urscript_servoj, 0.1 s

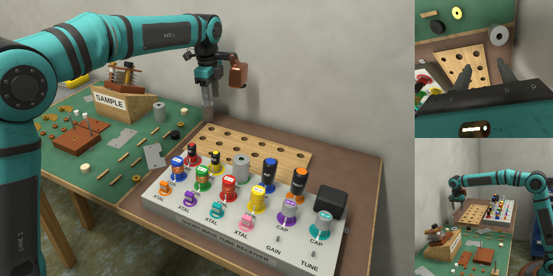R joints -11 15 86 -5 78 82, 801 127 121, 4 -7 -100, 94 35 1, 57. Camera 187 -498 598, 55 58 -59, 72 -69 -1
servoj([-0.1948, 0.2553, 1.5007, -0.0838, 1.3556, 1.4288])
rq_move(123)

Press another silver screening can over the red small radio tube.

servoj([-0.2245, 0.3284, 1.4329, -0.0091, 1.3721, 1.4910])
